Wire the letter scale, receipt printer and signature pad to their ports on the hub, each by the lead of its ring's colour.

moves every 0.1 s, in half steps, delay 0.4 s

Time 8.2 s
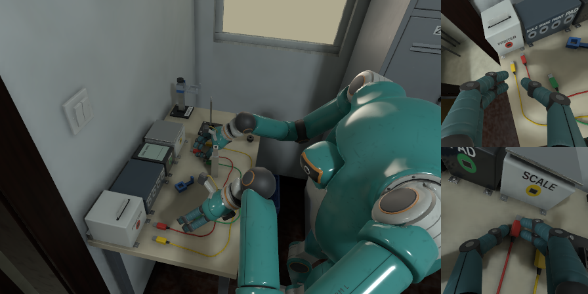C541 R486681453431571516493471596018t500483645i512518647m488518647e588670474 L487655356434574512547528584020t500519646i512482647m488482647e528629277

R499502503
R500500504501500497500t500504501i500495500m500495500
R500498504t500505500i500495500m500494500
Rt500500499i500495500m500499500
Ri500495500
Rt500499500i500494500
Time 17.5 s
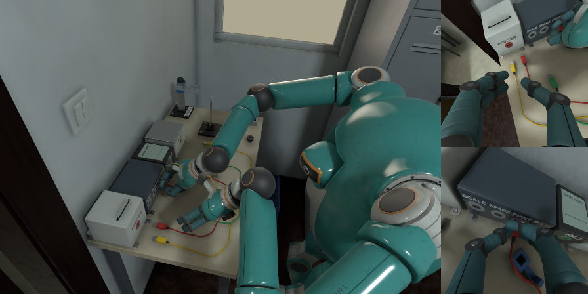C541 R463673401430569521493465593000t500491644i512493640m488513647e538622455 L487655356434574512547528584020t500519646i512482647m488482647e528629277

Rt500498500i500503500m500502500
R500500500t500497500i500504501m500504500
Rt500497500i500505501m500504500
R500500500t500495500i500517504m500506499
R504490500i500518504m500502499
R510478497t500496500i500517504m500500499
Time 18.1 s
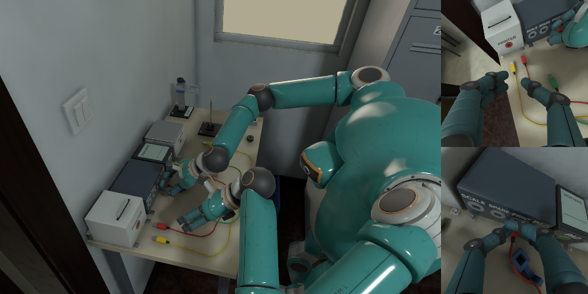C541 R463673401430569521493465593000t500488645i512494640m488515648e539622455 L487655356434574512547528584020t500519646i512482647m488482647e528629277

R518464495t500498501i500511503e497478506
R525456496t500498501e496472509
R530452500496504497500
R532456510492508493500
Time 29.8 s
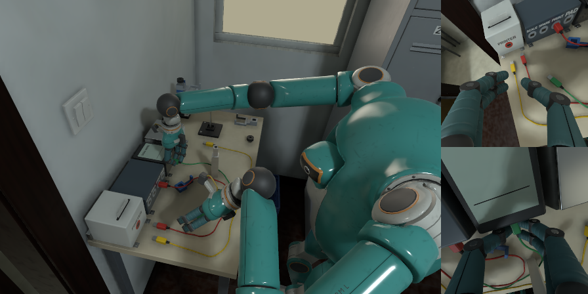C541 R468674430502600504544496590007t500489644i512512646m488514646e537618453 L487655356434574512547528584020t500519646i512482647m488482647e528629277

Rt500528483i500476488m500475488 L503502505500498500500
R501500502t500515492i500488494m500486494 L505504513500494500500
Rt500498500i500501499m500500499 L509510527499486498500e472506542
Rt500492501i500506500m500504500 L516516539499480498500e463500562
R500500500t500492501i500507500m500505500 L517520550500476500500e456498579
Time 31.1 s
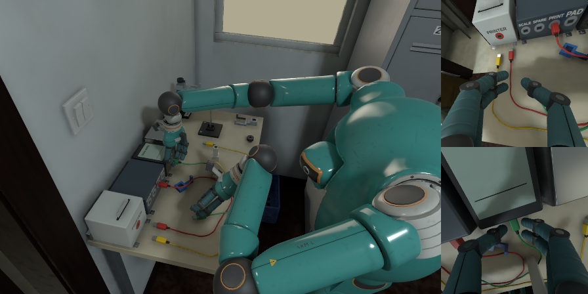C541 R469671429501600504544496590022t500480646i512519647m488519647e538619456 L493662373434575492519527594020t500519646i512482647m488482647e514628307

R535482536512480519500 L502500504e499496503
R533490542513480520500
R534492543514478522500e540504572
R534496543514478522500
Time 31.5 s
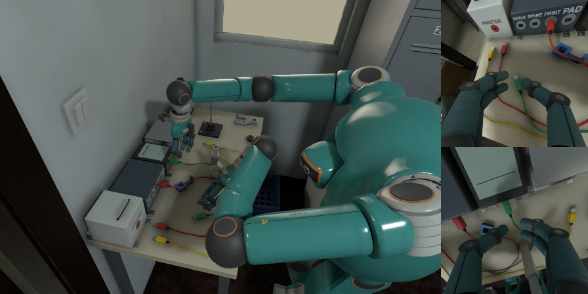C541 R476661430498600506543496590020t500481645i512518646m488518647e540618464 L496666382435574482506528596020t500519646i512482647m488482647e510621322

R532494544513480520500
R533492546513480520500
R533492546514478522500
R533494546514478522500
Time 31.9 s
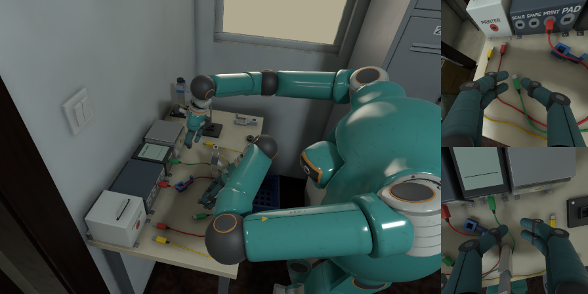C541 R483658439480597514529492595020t500481645i512518646m488518647e548620480 L496666382435574483506528596020t500519646i512482647m488482647e510621322

R533494546514478522500
R533494546514480522500
R532494544513480520500
R529496539510480520500e571482546
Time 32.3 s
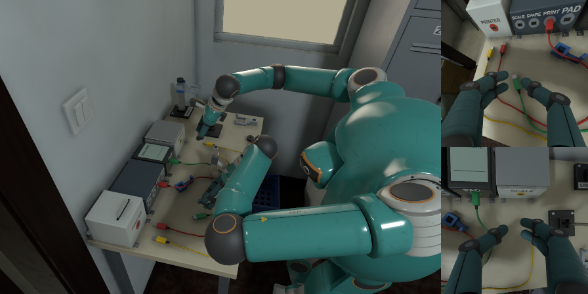C541 R489657449462590519516486598020t500481645i512518646m488518647e559621494 L496666382435574483506528596020t500519646i512482647m488482647e510621322

R526496536509484518500
R518496527508488511500
R510498515505492506500
R505500506
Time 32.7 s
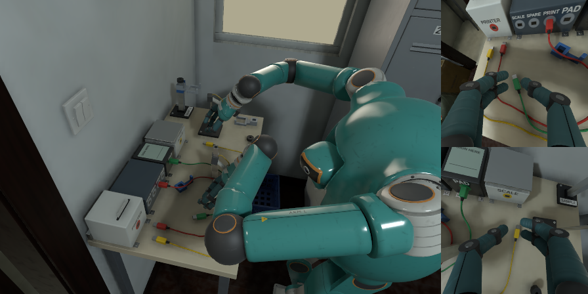C541 R496655460444580520503478597020t500481645i512518646m488518647e574620506 L496666382435574483506528596020t500519646i512482647m488482647e510621322

hold
R500500500
hold
hold
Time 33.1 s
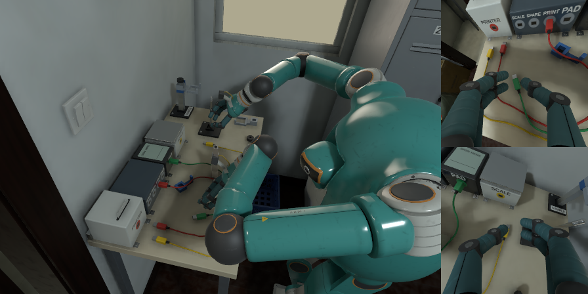C541 R500654465434573519496472596020t500481645i512518646m488518647e585617513 L496666382435574483506528596020t500519646i512482647m488482647e510621322

hold
L501500502
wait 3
L499508498
L498520496e498494496
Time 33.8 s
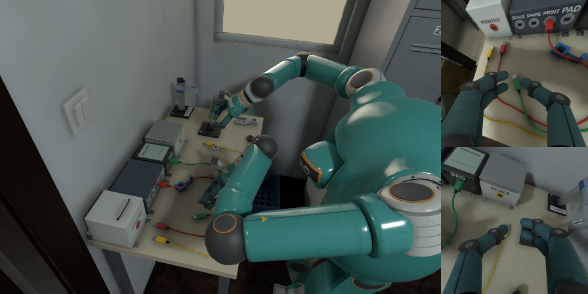C541 R501654466434573519496472596020t500481645i512518646m488518647e586617513 L496666382435574483506528596020t500519646i512482647m488482647e510621322

L496534493e497488495
L495542491e497488495
L495546491e497490499
L497542495e496488505
L499530498e497490506
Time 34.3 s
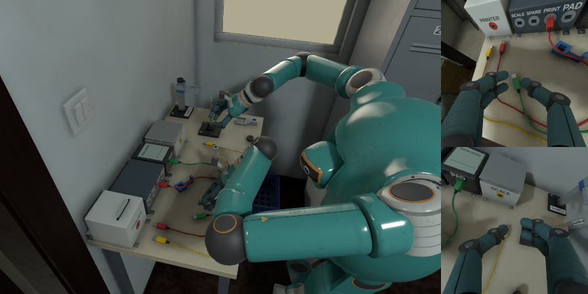C541 R501654466434573519496472596020t500481645i512518646m488518647e586617513 L496669382435574483506528596020t500519646i512482647m488482647e510620322

L502522499e498492505
L500518500e498492505
L500512500e498492505
L499510498e499496503
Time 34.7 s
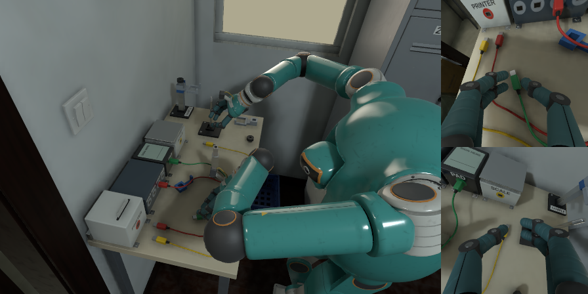C541 R501654465434573519496472596020t500481645i512518646m488518647e586617513 L496679381435574483506528596020t500519646i512482647m488482647e509618323

hold
hold
L500504496t500499501i500504500m500504500e498494501
L500500496t500498501i500505500m500505500e497486504
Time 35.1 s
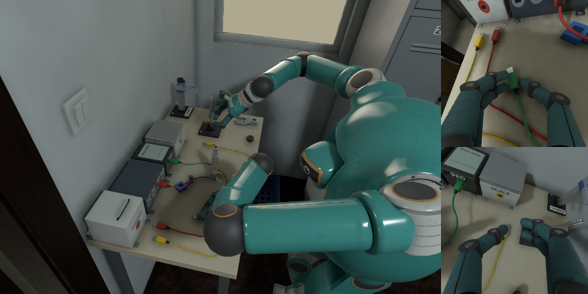C541 R501654466434573519496472596020t500481645i512518646m488518647e586617513 L496681381435574483506527596018t500518645i512482647m488482647e509616324

L500500496499498498500t500497501i500505500m500505500e497490504
Lt500496501i500505500m500505500
Lt500496500i500505500m500505500
Lt500501500i500505500m500501500
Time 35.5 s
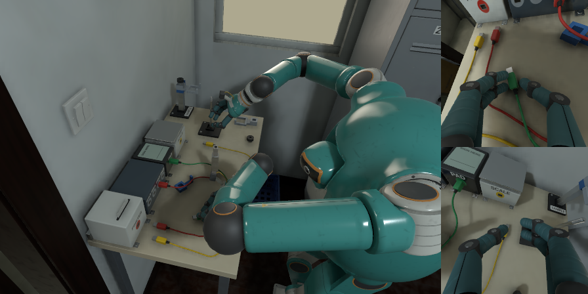C541 R501654466434573519496472596020t500481645i512518646m488518647e586617513 L496681381435574484506527596018t500517645i512482647m488482647e509615324

Li500506500
Li500506500
Lt500493498i500505498m500506498
Lt500480491i500514493m500516493
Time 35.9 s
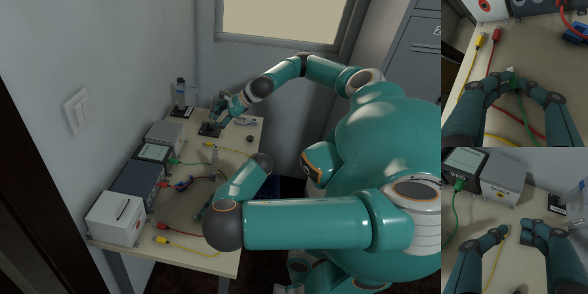C541 R501654465434573519496472596020t500481645i512518646m488518647e586617513 L496681381435574483505527596009t500514646i512488647m488487647e509614325

Lt500469482i500522486m500525487
Lt500468479i500523486m500528484
Lt500470481i500517490m500530484
Lt500478488i500508496m500529486
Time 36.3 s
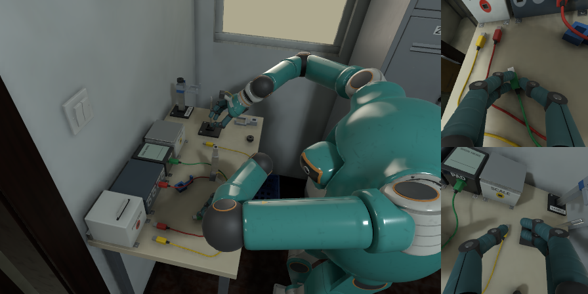C541 R501654466434573519496472596020t500481645i512518646m488518647e586617513 L496681380435574482505527596008t500516646i512492647m488488647e509613325

Lt500485493i500503499m500525489
Lt500491496i500499501m500521491
L500498500t500491497i500499501m500520492
L500490500
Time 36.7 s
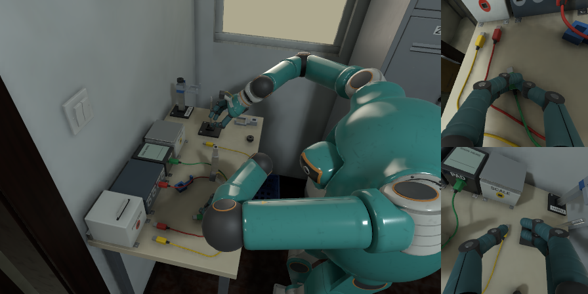C541 R501654466434573519496472596020t500481645i512518646m488518647e586617513 L496681380435574483505527596000t500508643i512505640m488486647e509614325

L498478501500502500500e497470504
L493464508497506499500e494448510
R500500500 L486454516496512500500e497444511
L479450529491520500500e497450508
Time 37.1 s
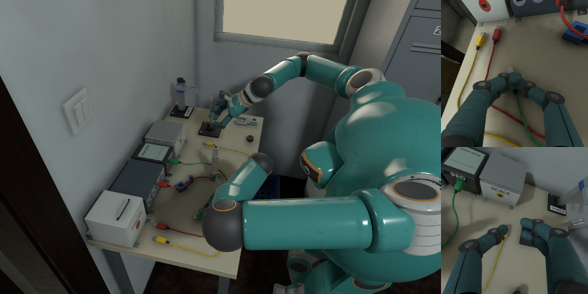C541 R501654466434573519496472596020t500481645i512518646m488518647e586617513 L496681380435574483505527596000t500510644i512503642m488486647e509614325

L469444541489528501500
L467460549489530501500
L464478552488530502500
L465494554488530502500
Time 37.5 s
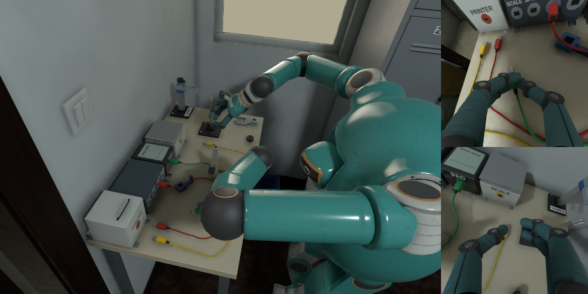C541 R501654466434573519496472596020t500481645i512518646m488518647e586617513 L494674382435574485510529595000t500511645i512503642m488487648e508605326

L463502555488530504500
L466512552488528504500t500487494i500502499m500520491
L467516544490522503500
L467520535495514503500t500484492i500504498m500523489
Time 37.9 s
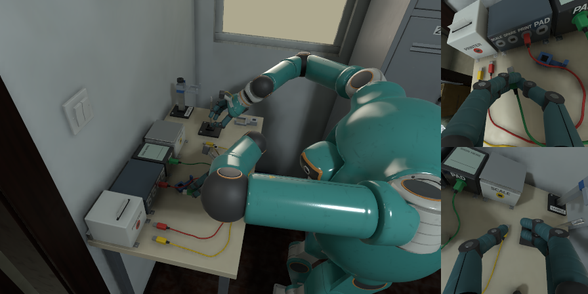C541 R500654465434573519496472596020t500481645i512518646m488518647e586617513 L487665393432573493530537588000t500511645i512503642m488487648e508596330

L467524531498508501500t500489495i500500499m500519491
L473522521500504500500
L481514515
L490508507501502502500
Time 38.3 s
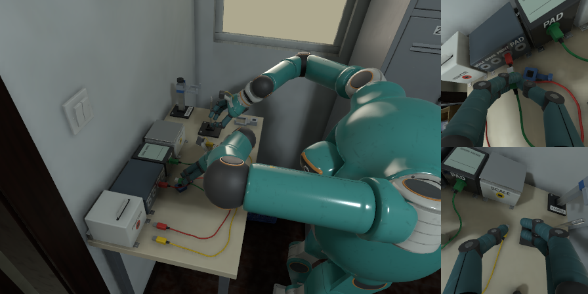C541 R500654465434573519496472596020t500481645i512518646m488518647e586617513 L479667404430571500546545577000t500511645i512503642m488487648e509596336

Li500501500
hold
hold
L498504505505494497500
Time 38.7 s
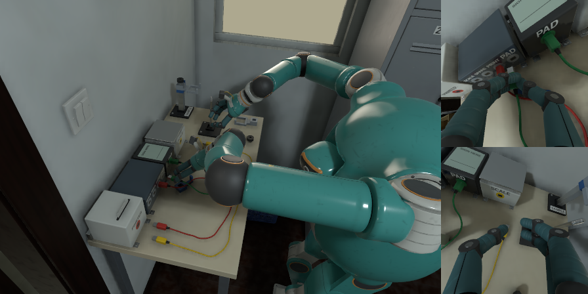C541 R500654465434573519496472596020t500481645i512518646m488518647e586617513 L473671409429571503548546575000t500511645i512502641m488487648e509600340

L497506511509486495500
L496506513511484494500
L495504512511486494500
L490504507507492496500
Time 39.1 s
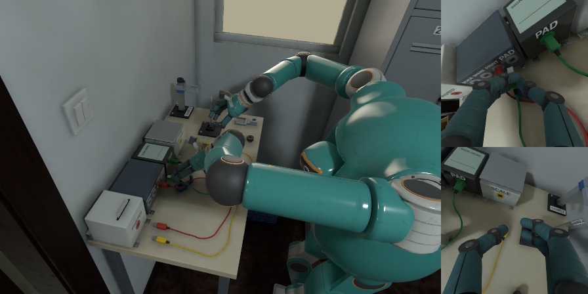C541 R500654465434573519496472596020t500481645i512518646m488518647e586617513 L473672409429570503548546574000t500511645i512503642m488487648e509600340

L488502504
L488500504
L490500503
L489500501
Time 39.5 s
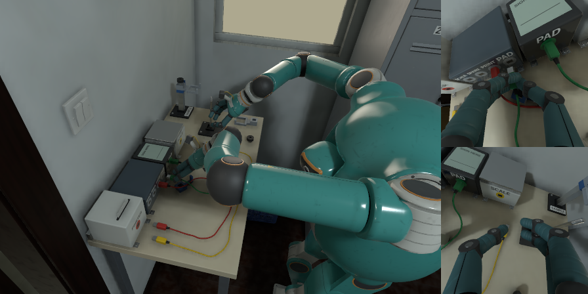C541 R500654466434573519496472596020t500481645i512518646m488518647e586617513 L472673412431573501542538582000t500511645i512503642m488487648e510603342

L491500500
L492500502
L492500502
L490500503
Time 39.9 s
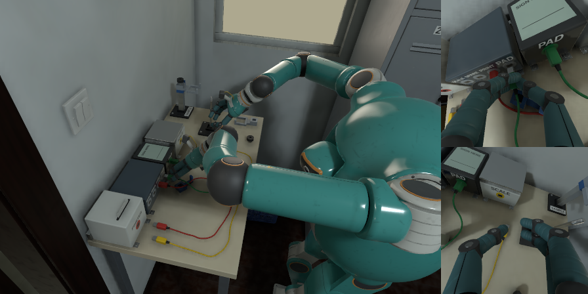C541 R500654466434573519496472596020t500481645i512518646m488518647e586617513 L470673413432573501541537583000t500511645i512503642m488487648e510603343

L489500501t500487494i500503499m500522489
Lt500483492i500506497m500525487
Lt500480489i500508495m500527485
Lt500477487i500509495m500529484
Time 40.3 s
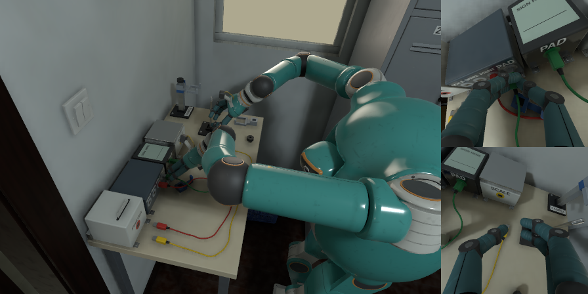C541 R501654465434573519496472596020t500481645i512518646m488518647e586617513 L468673413432573501542537583000t500511645i512503642m488487647e510603343

Lt500474485i500511494m500531482
L491500500t500473484i500511493m500532481
L487500500500502500500t500472484i500511493m500533481
L484500499500504500500
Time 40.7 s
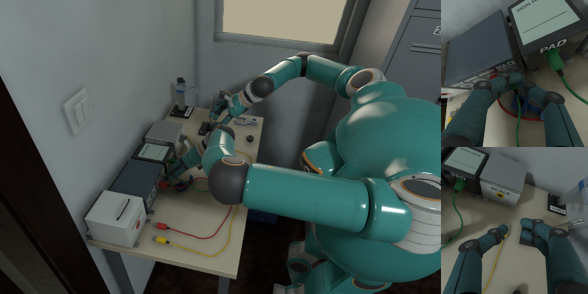C541 R501654465434573519496472596020t500481645i512518646m488518647e586617513 L468673413432573501542537583000t500511644i512505641m488488647e510603343

L482502500501506502500
L480504501501506502500
L478504500
L475504500499504503500
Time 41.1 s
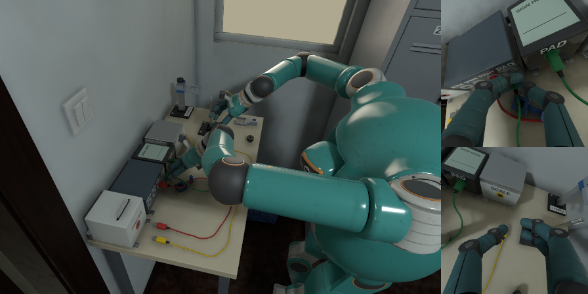C541 R501654465434573519496472596020t500481645i512518646m488518647e586617513 L467673413432574502543537583000t500510644i512506640m488488647e510603343

R496502502500500500500 L476504501t500470480m500529485
L476502501
hold
hold
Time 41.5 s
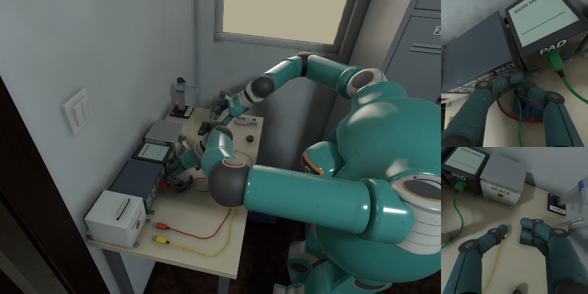C541 R501654465434573519496472596020t500481645i512518646m488518647e586617513 L466674413433574504546537581000t500510644i512506640m488488647e510604342

L490498498501494502500t500485492i500505497m500516494
L501496497501488502500t500501500i500500501m500501500
L502498499501492502500t500502500i500499500m500499500
L502498499t500503500i500497500m500498499
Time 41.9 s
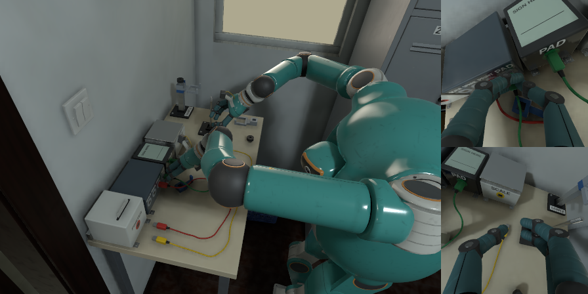C541 R501654465434573519496472596020t500481645i512518646m488518647e586617513 L466674413433574505546537580000t500509643i512506640m488487647e510604342

Lt500503500i500496500m500497499
L500500500500498500500t500505500i500487502m500496499
L500500500503494492500t500505501i500482505m500496500
L500500500505488484500t500504501i500483505m500499500
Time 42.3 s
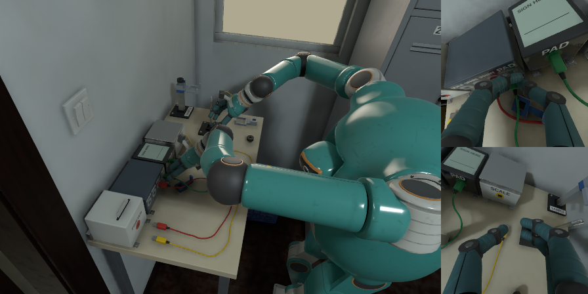C541 R500654466434573519496472596020t500481645i512518646m488518647e586617513 L466674413432573501541537583000t500512644i512505641m488485648e510604343

L497500499509484477500t500503501i500488504
L497500499509482475500t500502501i500493502
L496500497509482475500i500495502
L499502498509482475500i500496502
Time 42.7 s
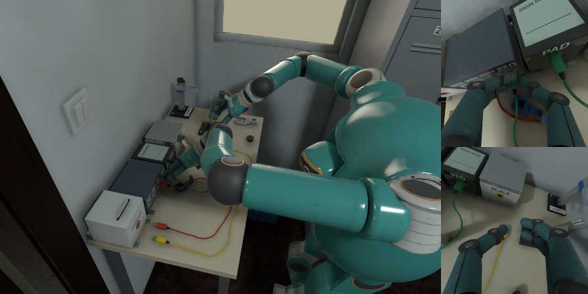C541 R501654466434573519496472596020t500481645i512518646m488518647e586617513 L467673413435576500540534585012t500516644i512493643m488481647e510604343

L497502499509482475500i500498501
L497502499509482475500i500499500
L496502497509482475500
L497500499509482475500
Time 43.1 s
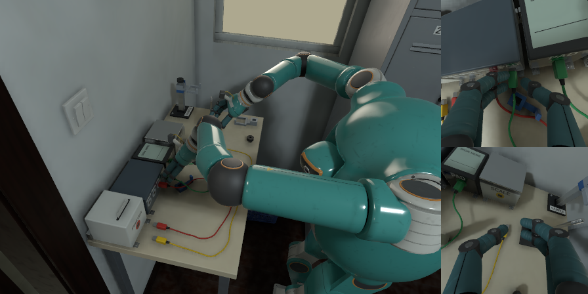C541 R501654466434573519496472596020t500481645i512518646m488518647e586617513 L467674413453588498532519593019t500519645i512483647m488482647e510605343

L497500499509484477500
L499500498506486481500
L499500498503492489500
hold
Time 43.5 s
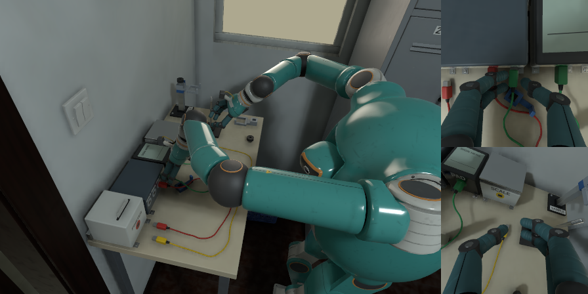C541 R501654466434573519496472596020t500481645i512518646m488518647e586617513 L466674412468595499523509597020t500519645i512482647m488482647e510606344

hold
hold
hold
L499502498
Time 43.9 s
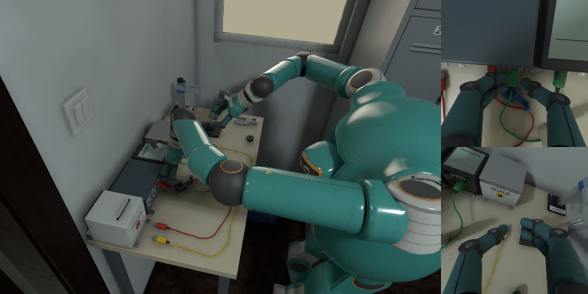C541 R501654466434573519496472596020t500481645i512518646m488518647e586617513 L467674412480598501516502599020t500519645i512482646m488482647e511607345

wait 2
Li500498501
hold
Lt500496500i500503501m500504500
Li500504500m500505500
L499502498500498500500t500496500i500505500m500505500
Lt500496500i500501500m500505500
Lt500501500m500505500
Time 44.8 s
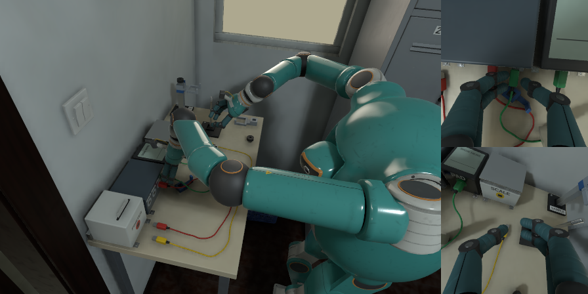C541 R501654466434573519496472596020t500481645i512518646m488518647e586617513 L467674412479598501516503599019t500519645i512483646m488482647e511607345

Lt500488495i500509496m500509496
Lt500477487i500519491m500518491
Lt500475487i500519491m500518491
Li500519492
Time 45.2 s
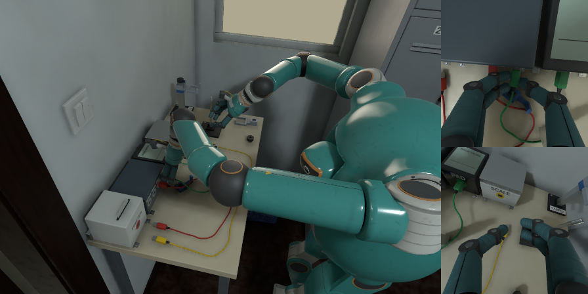C541 R501654466434573519496472596020t500481645i512518646m488518647e586617513 L466674412479598500515503599012t500515646i512486647m488486647e511607345

Lt500478489
hold
Lt500475487i500522490m500520491
Lt500472484i500524488m500522489
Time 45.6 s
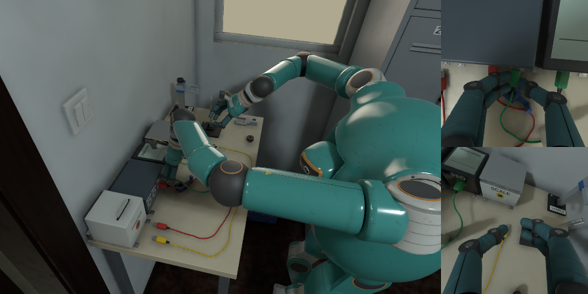C541 R501654465434573519496472596020t500481645i512518646m488518647e586617513 L466675412479598500515503599008t500513644i512488646m488488646e511607345

Lt500470481i500526486m500525487
L496500500
L489502501t500470481i500526487
L485502501
L480502501
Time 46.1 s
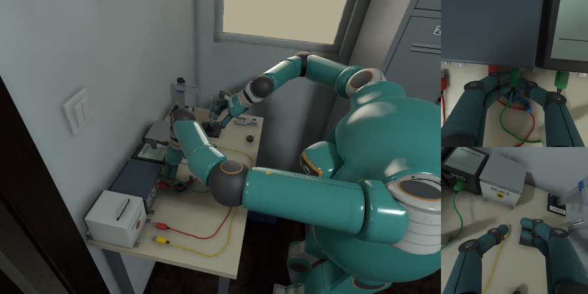C541 R501654466434573519496472596020t500481645i512518646m488518647e586617513 L467675412479598500515503599007t500512644i512488646m488488646e511607345

L477502503
L472502503501498502500
hold
hold
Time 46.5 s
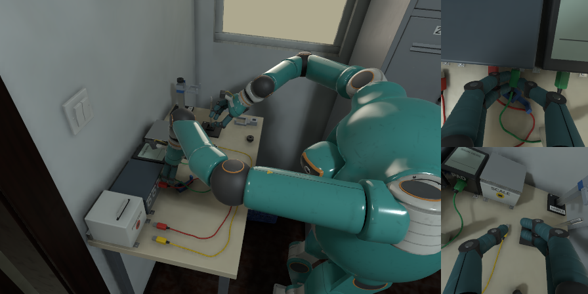C541 R501654465434573519496472596020t500481645i512518646m488518647e586617513 L466675412480598500515503599007t500512644i512488646m488488646e511608346

hold
L472504503
L471504504
L472506503501496502500
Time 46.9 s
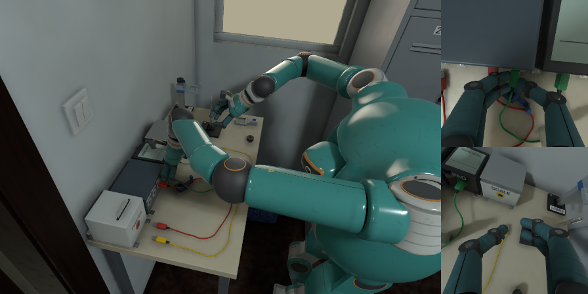C541 R501654465434573519496472596020t500481645i512518646m488518647e586617513 L466675412481598500515503599007t500512644i512488646m488488646e512608348

L474504502501494497500
R494504501 L474504502501502497500
L476506501502510499500
L476506501502512504500
L478506500503508510500
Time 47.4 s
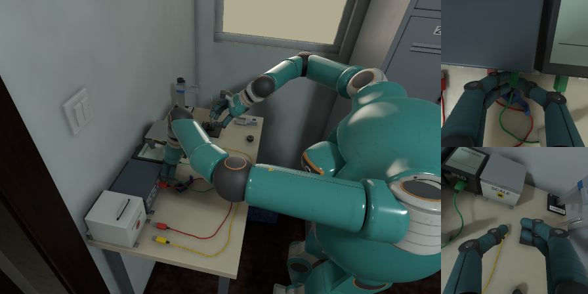C541 R501654465434573519496472596020t500481645i512518646m488518647e586617513 L466675412481598499513503599007t500512644i512487646m488488646e512608349

L478506500504500512500
L478506500504496512500
L478506500503496505500
L476506501499498498500
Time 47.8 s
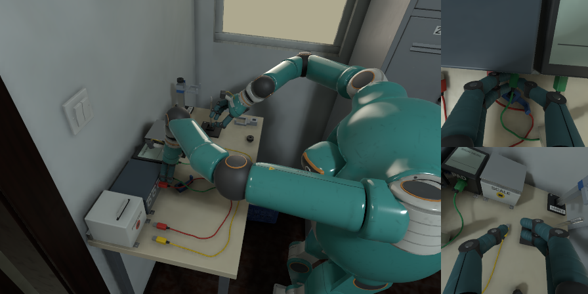C541 R501654465434573519496472596020t500481645i512518646m488518647e586617513 L465675412484599500517503599007t500512644i512487646m488488646e512608350

L476506501499500498500
hold
L478506500
hold
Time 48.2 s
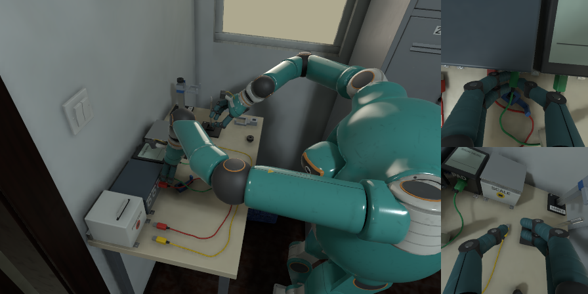C541 R501654465434573519496472596020t500481645i512518646m488518647e586617513 L465675412479598501515502599007t500512644i512487646m488488646e512608347

hold
L484504499
L491504496
L497502495
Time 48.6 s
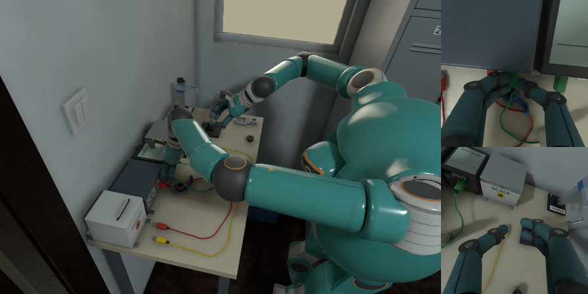C541 R501654465434573519496472596020t500481645i512518646m488518647e586617513 L465675412481598500514503599007t500512644i512487646m488488646e512608348

L503500494
hold
hold
L504502495
